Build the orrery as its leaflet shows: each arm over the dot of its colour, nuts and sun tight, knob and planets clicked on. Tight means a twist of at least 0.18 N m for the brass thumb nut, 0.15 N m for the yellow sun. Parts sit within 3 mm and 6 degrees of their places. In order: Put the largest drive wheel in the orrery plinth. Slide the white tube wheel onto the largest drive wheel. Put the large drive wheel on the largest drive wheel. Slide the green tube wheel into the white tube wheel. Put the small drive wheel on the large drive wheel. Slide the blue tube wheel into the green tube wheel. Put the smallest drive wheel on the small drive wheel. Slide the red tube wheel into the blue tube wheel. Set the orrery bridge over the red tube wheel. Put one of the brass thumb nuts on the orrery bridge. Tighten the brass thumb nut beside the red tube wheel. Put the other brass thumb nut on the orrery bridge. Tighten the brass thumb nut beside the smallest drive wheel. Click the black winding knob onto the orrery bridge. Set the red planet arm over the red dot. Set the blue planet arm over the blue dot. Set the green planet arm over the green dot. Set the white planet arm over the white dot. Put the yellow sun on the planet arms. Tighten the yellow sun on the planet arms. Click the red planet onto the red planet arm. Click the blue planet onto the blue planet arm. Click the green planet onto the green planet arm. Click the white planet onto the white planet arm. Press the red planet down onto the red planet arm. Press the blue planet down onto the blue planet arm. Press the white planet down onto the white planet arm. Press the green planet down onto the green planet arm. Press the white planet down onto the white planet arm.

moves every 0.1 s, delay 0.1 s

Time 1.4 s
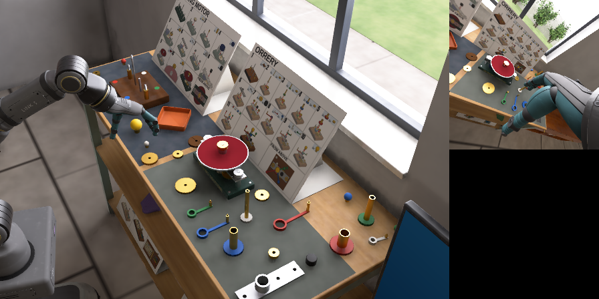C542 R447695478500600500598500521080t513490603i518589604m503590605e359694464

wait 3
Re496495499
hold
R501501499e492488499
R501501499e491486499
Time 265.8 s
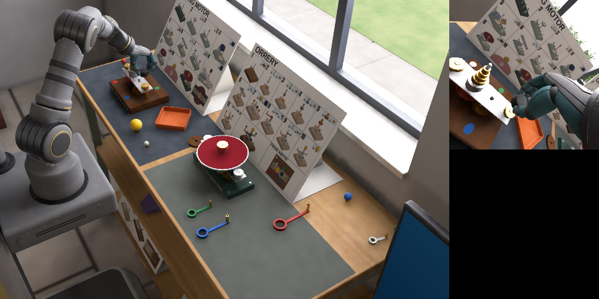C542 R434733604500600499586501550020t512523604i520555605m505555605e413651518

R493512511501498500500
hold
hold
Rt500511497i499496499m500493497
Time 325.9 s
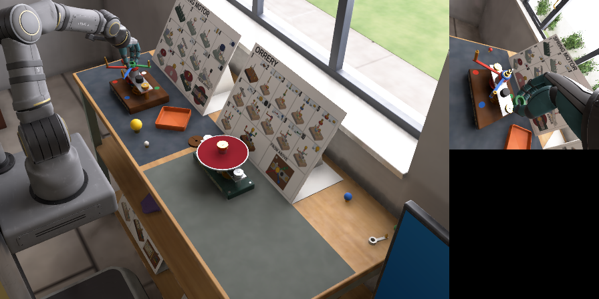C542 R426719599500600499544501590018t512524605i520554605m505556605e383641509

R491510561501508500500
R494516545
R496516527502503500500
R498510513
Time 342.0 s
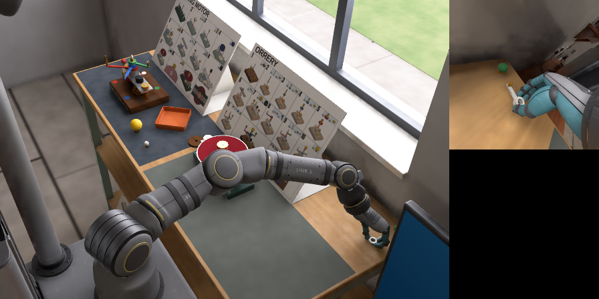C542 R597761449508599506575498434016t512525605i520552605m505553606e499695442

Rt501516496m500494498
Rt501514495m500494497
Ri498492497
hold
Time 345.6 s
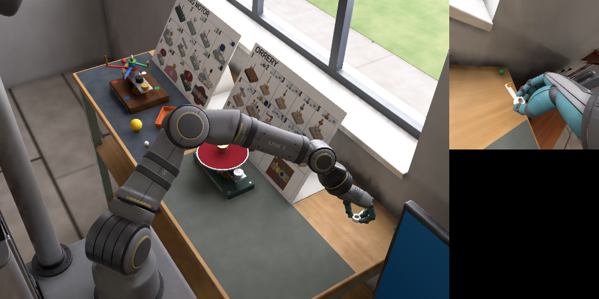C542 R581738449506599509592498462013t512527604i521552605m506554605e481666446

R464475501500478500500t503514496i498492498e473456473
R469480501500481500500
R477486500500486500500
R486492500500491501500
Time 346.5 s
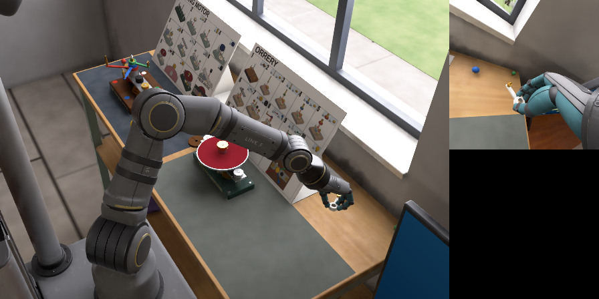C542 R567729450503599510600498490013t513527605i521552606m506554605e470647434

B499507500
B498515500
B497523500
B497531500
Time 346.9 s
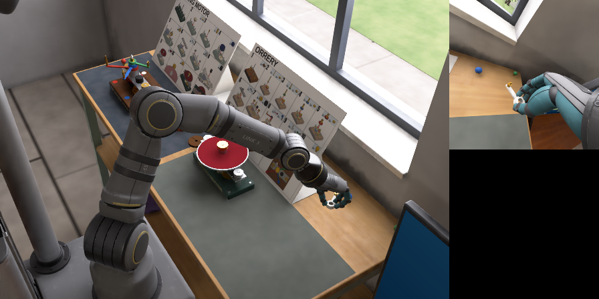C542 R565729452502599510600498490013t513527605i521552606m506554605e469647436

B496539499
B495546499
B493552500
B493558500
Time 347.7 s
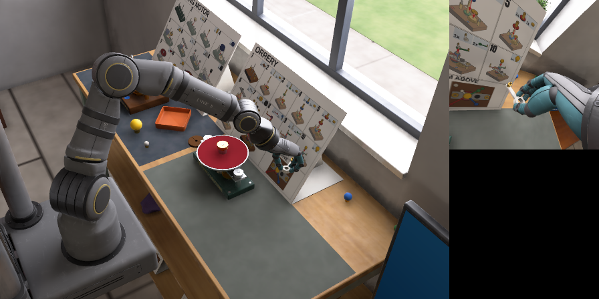C542 R542729483503599510599498490013t513527605i521552606m506554605e445647467

B491577500
B491578499
B491578499
B491577499
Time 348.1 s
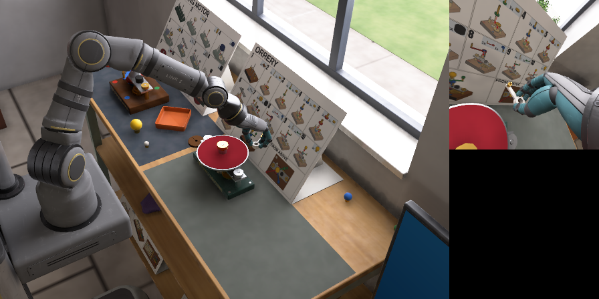C542 R521729510503599510599498490013t513527605i521552606m506554605e427647491

B491576500
B491573499
Rt501513496i498491497 B492570499
B492565499
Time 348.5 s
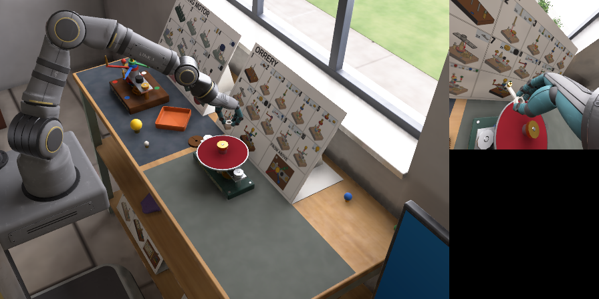C542 R505729531503600510599498490013t513527605i521552606m506554605e408647516

B493561500
B493555500
B494549500
B495542499
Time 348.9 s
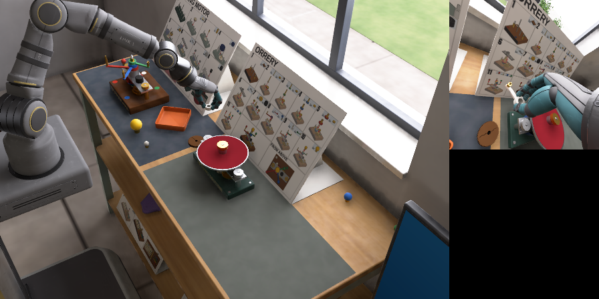C542 R490729551503600510599498490013t513527605i521552606m506554605e394647535

B496535499
B497527500
B498518500
B499510500
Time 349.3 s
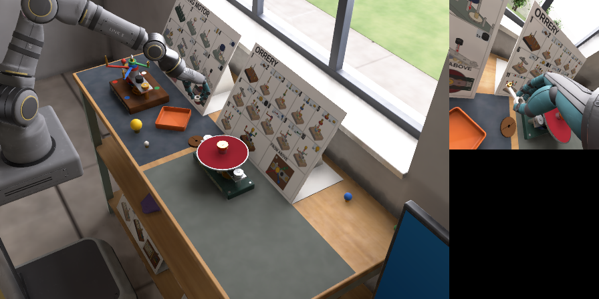C542 R480729563503600510599498490013t513527605i521552606m506554605e385647547

hold
hold
hold
R494496506500499500500
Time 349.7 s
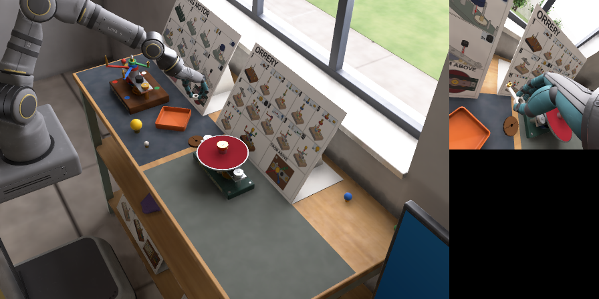C542 R480729564503599510599498489013t513527605i521552606m506554605e383647549

R485493514500498500500
R472490527500496500500
R462489537500495500500
R454489545500494500500
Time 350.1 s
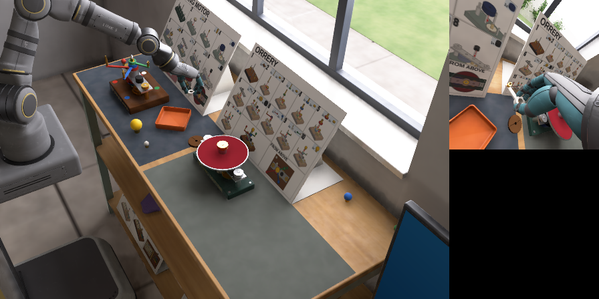C542 R475727569503599510600498492013t513527605i521552606m506554605e380646550

R450490549501494500500
R448492551501494500500
R448493551501494500500
R448494551500493500500
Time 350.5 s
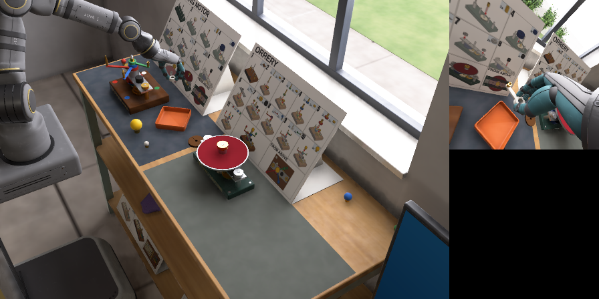C542 R459724585502599511600498499013t513527605i521552606m506554605e366645552

R448494551500493500500
R448494552500493500500e466507503
R448495552501493500500
R449497551501494501500
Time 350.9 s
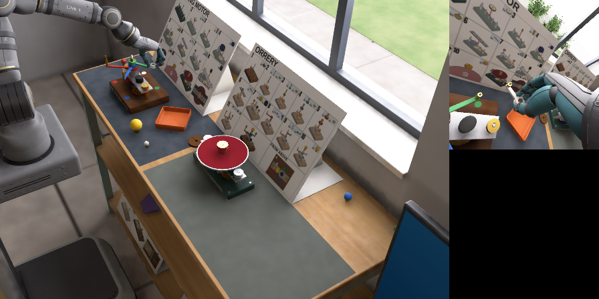C542 R442722602502599511600497506013t513527605i521552606m506554605e354647554

R451499548501494501500
R459501540500495501500
R468503531500496500500
R481503518
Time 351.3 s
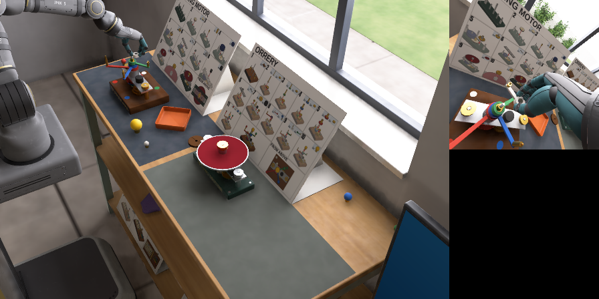C542 R426722616501599511599498512013t513527605i521552606m506554605e345651556

hold
hold
hold
hold
hold
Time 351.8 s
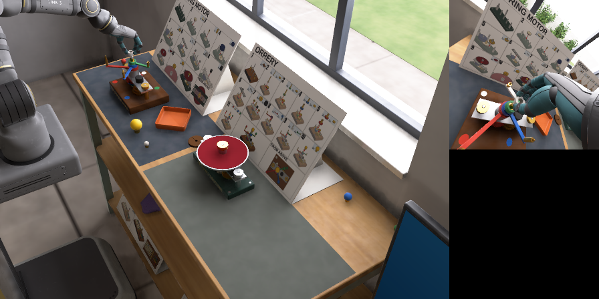C542 R423723620501599512599498514013t513527605i521552606m506554605e343653557

Rm499495499
hold
hold
hold
R501501500500499500500
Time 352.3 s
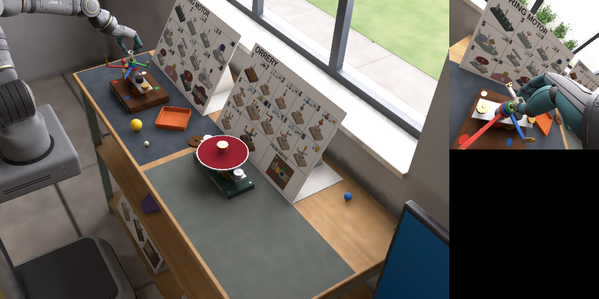C542 R423723620501599512599498514013t512527605i521552606m505554605e343653557

R501505500500497500500
R502509500500496500500
R502511499
R502511499501496500500
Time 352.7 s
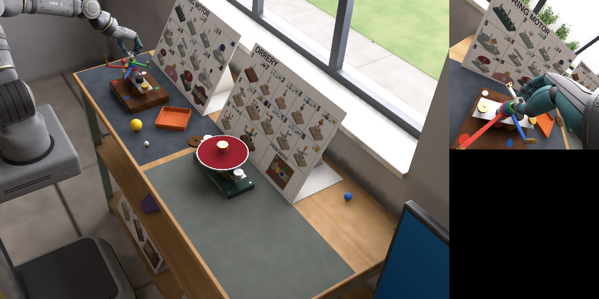C542 R423724620501599511599497517013t512527605i521552606m505554605e343653557

R501508499501486499500
R501505499500479498500
R501502499500490499500
R501502500500510501500
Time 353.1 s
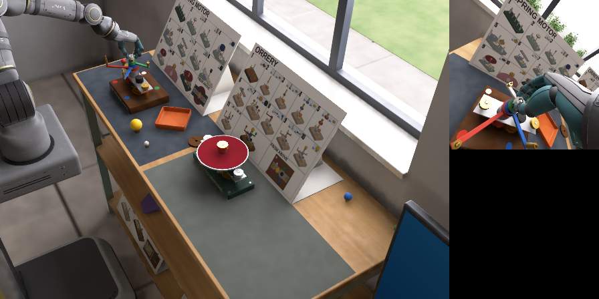C542 R423727620500599512595496530013t513527605i521552606m505554605e346650555

R501501500500529504500
R500500500500534504500
R500500499500516502500
R500501499500494499500
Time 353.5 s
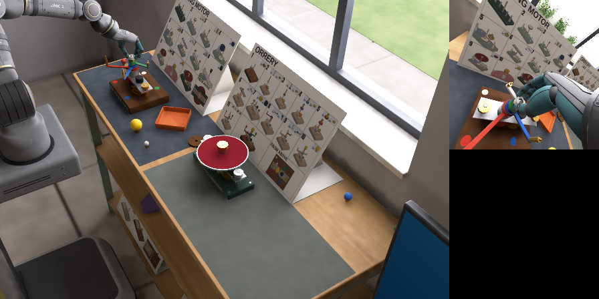C542 R423727620500599512600500506013t512527605i521551606m505554605e343655559

R501502499500484498500
R501502499
R501502500
hold
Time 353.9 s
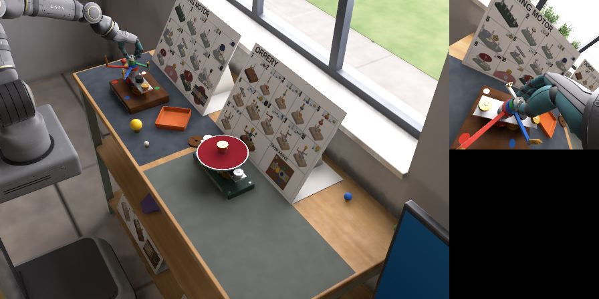C542 R423728620500599512598498517013t512527605i521552606m505554605e343654558

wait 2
R501503499
R501505499500499500500
R501506499
Rt501510497i498493498m500496498
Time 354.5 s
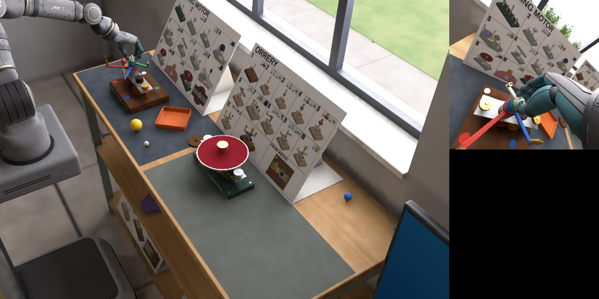C542 R423728620500599512598498518013t512527605i521551606m505554605e344654558

Rt500503499i499498499m500498499
Rt500499500i500501500m500501500
Rt500499500i500501500m500502500
Rt500499500i500502500m500503500
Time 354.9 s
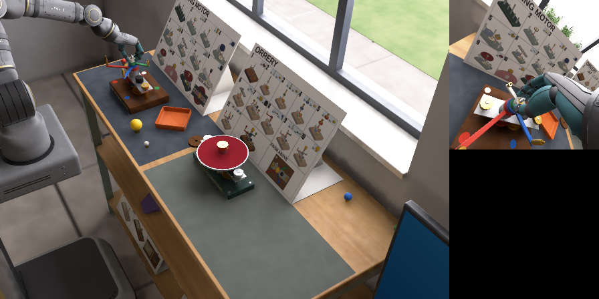C542 R423729620500599512598498519015t512525605i520552606m505554605e344654558

Rt500498500i500503500m500503500
Rt501494500i500507500m500505501
Rt501495500i500505500m500503500
Rm501501500
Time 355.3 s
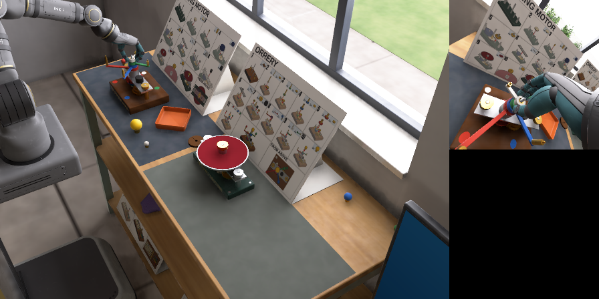C542 R423730620500599512598498519022t512523605i521556606m505558605e344654558

Rt500499500
hold
Ri500499500
hold
Rt500501500
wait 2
R501491499t500495500i500505500m500504500
R501481497500499500500t500489500i500511500m500510500
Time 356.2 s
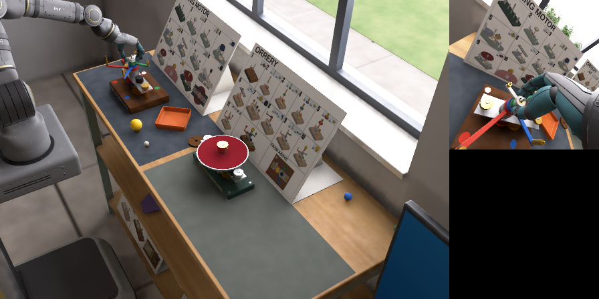C542 R423729620500599512598498519026t513520605i520558606m506559605e344654558

R502471487500494500500t500489500i499511500m500511500
R504469475499489500500
R506478463498483500500
R508492455497480500500
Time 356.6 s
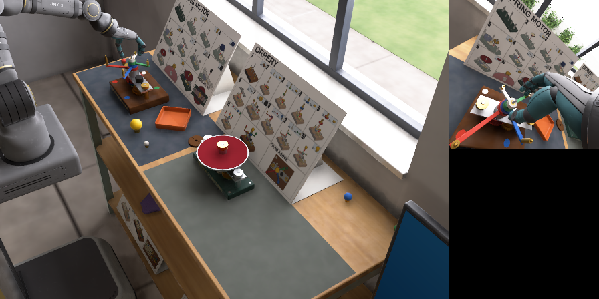C542 R423722617500599512597497523047t513510605i520569606m506570605e345649553

R508506451497478500500
R508514449497478500500
R507520449497477500500
R506523450497478499500
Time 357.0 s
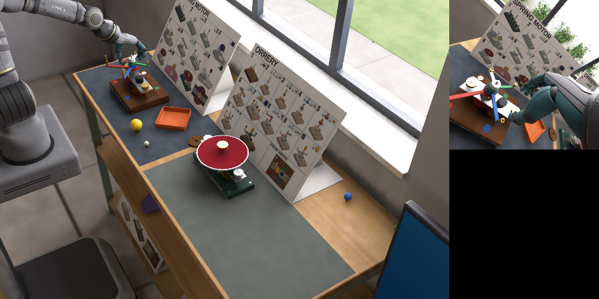C542 R426721603498600508589498545049t513509605i520570606m506571605e353638538

R505522458497481499500
R504518466498485499500
R503515474498488500500
R504513476499489500500e511499489
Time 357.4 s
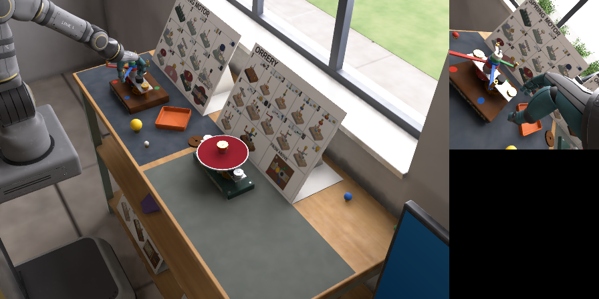C542 R427728588498600505577499564049t513509605i520570606m506571605e366634524

R504514476499489500500
R505516474499488499500
R505520471499487498500
R507521470499486498500
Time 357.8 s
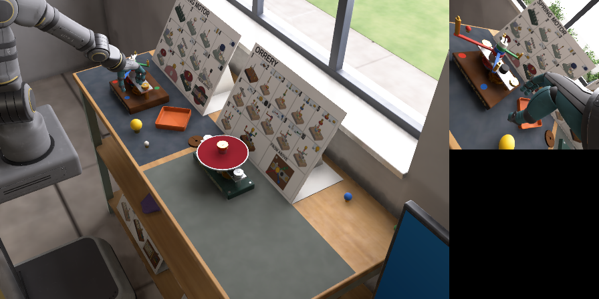C542 R428731582497600503571500570049t513509605i520570606m506571605e369634521

R507524468499485498500
R507528464499483498500e508508533
R506529465499484498500e511511539
R506525470499486498500
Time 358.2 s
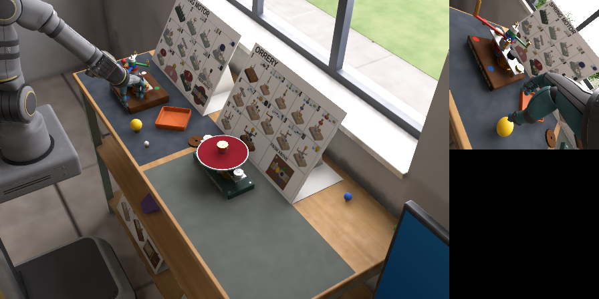C542 R429740571498600501557500582049t513509605i520570606m506571605e371635526

R504517481
hold
hold
hold
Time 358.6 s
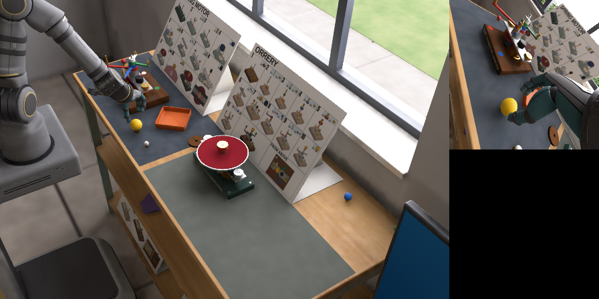C542 R431747563500600500547500588049t513509605i520570606m506571605e374638536

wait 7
R501500500
hold
hold
hold
R501500500
hold
hold
R500510500
R500519500
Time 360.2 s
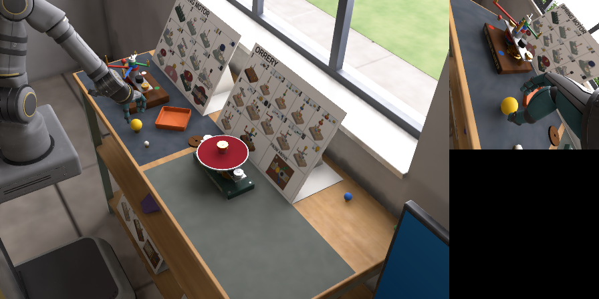C542 R431747563500600500547500588049t513509605i520570606m506571605e374638537

R500526500e509521539
R501525500t500502500i500498500m500497500e509522537
R501518500t500505500i500496500m500495500
Rm500495500
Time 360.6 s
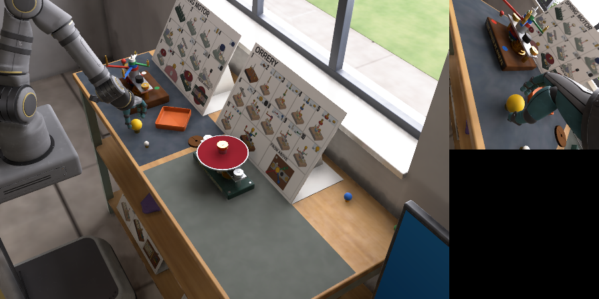C542 R431754563499600500547500588048t513509605i520570606m506570605e377643546

Rt500504500i500495500m500495500
Rt500504500i501495500m500495500
Rt500504500i501494500m500495500
Rt500505500i500494500m500495500
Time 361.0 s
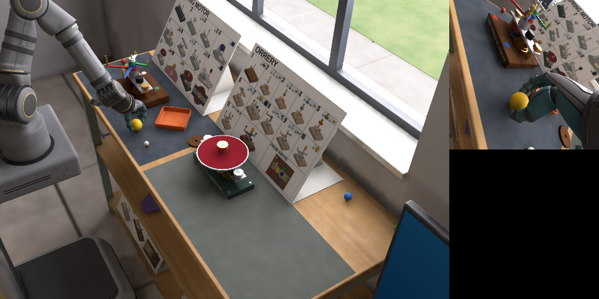C542 R431756564500600500547500588037t513514605i520564606m506564605e378646549

Rt500500499i500493500m500497500
Rt500504499i499497499m500498499
Rt501510498i499496498m500497498
Rt501517497i499495498m500495498
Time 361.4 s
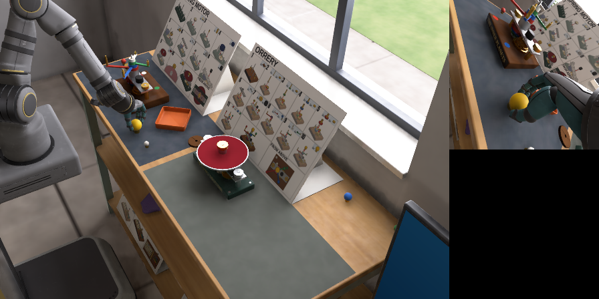C542 R431756564500600500547500588033t513514605i520559606m506560605e378646549

hold
Ri499493499m500494499
R501495500500499500500
R500486501
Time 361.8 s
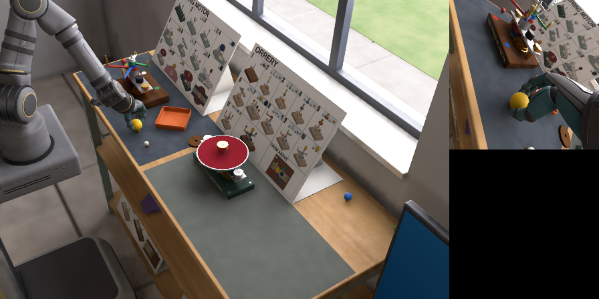C542 R431756563500600500547500588031t513517604i520560605m506561605e378645549

R500473507500497500500
R498461517500494500500
R497453529500490500500
R495450540500486500500e483480459
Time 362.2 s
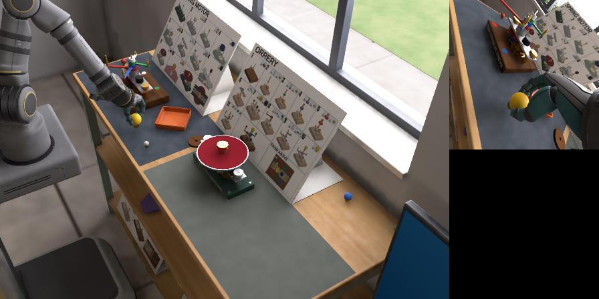C542 R431750565500600500544500590031t512517604i520560605m506560605e374641543

R494452547500483500500
R494455552500481500500
R494458555500480500500
R493461558500479500500
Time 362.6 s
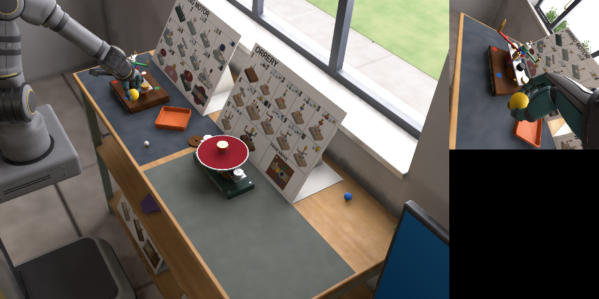C542 R429734579500600500529500596031t512517604i520560605m506560605e369636533

R492464560500479500500
R491467561501478500500
R491470562501478500500
R492474562501478501500e506519535
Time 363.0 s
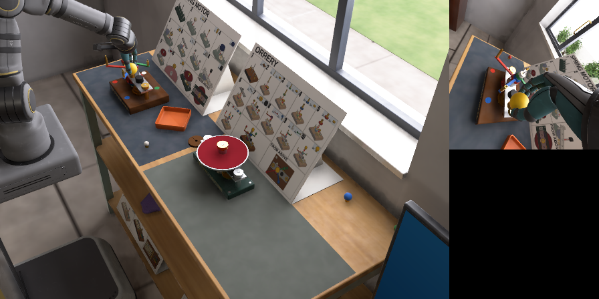C542 R426722598500600499506501600031t512517604i520560605m506560605e367638540

R493482556501481501500
R495492544501484501500
R496499529501489500500
R498502515
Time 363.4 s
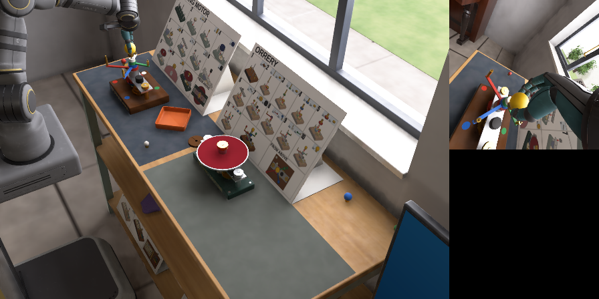C542 R424715616500600500484500599031t512517604i520560605m506560605e369645551

R499501506
hold
hold
hold
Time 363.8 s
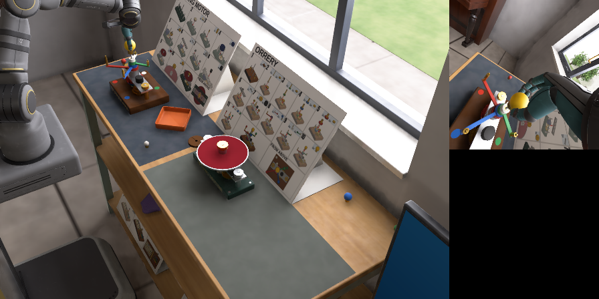C542 R423716621500600500478500598031t512517604i520560605m506560605e370647554

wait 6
R501499499
hold
hold
R501499499
hold
hold
R501500499t502514497m499493497
R501503498
R501505498
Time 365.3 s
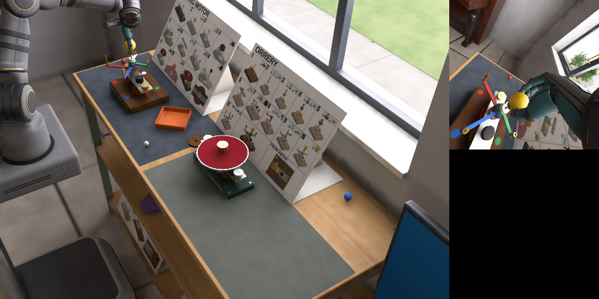C542 R423716620500600500479500598031t512517604i520560605m505560605e370647554

R501507498
R501507499
R501507499
R501507499
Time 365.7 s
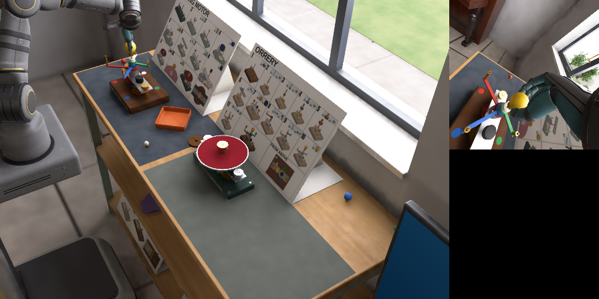C542 R423718620500600500479500598030t513517604i520560605m505560605e370647554

R500506499
hold
R500502500
hold
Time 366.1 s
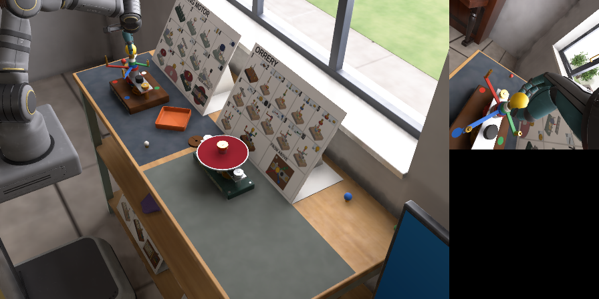C542 R423720620500600500479500598030t513517604i520560605m505560605e370647555

hold
R501500499500508500500t500513497i500493498m500495499
R501500499500516500500
R501500499500525500500
R501500500500530500500
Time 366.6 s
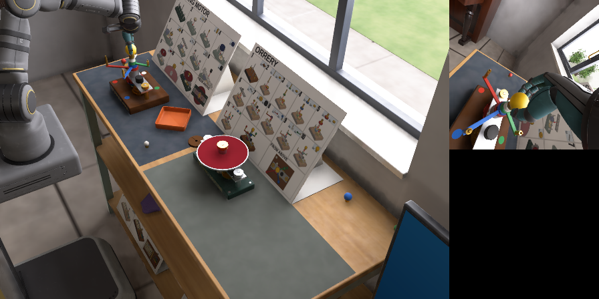C542 R423720620500600500485500599030t512517604i520560605m505560605e369647554

R501500500500532500500
R501500500500532500500
R501500500500528500500
R501500500500523500500t502510498i499495499m500495499
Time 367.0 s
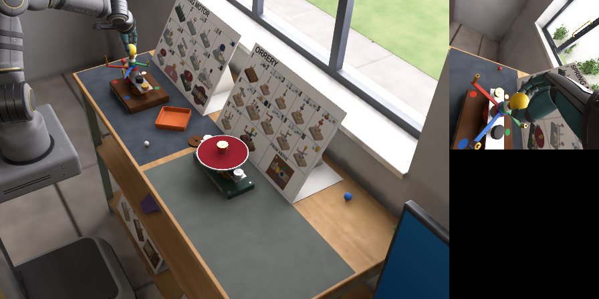C542 R423720620500600500518500598030t512517604i521560605m505560605e362645552

R501500500500515500500t501503500i500498500m500498500
Rt500499500i500501500m500501500
Rt500499500i500501500m500501500
Rt500499500i500502500m500502500
